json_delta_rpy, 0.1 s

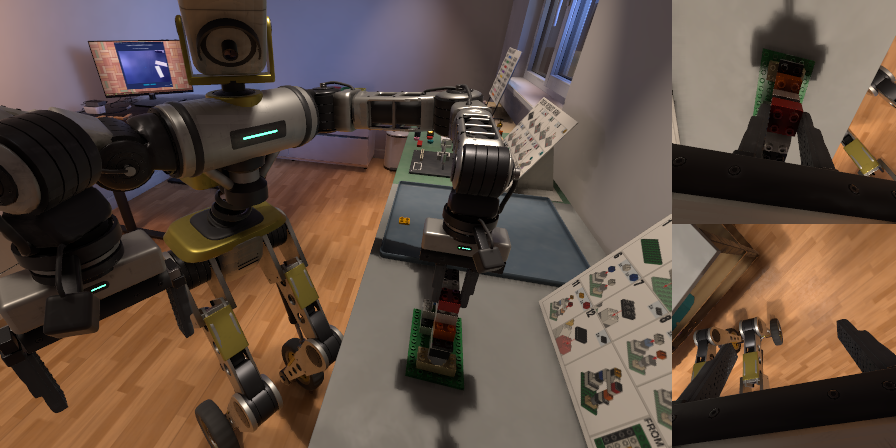R 332 -327 225, 0 0 -100, 0 -100 0, 110. L 492 69 154, 0 0 -100, -88 -48 0, 31. Base. Camera 641 -339 520, -60 61 -51, 71 70 1

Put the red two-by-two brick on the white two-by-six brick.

{"left": {"position": {"x": 0.0, "y": 0.0, "z": -2.6}, "grip": 0.18}}
